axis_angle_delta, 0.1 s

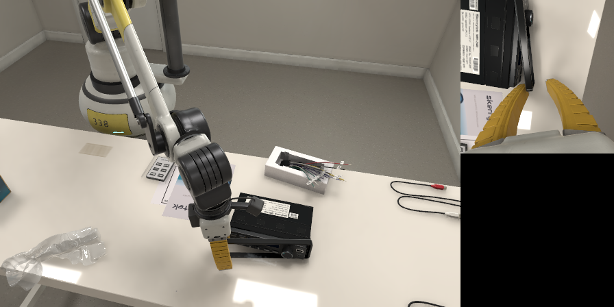R 563 493 32, -3 10 -99, 96 30 0, 40. Camera 953 597 694, -72 -17 -68, -22 98 0

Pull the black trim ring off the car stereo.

position: 0.0 0.0 0.7; rotation: 0.94 0.32 -0.14 4.9; gripper: 4.0
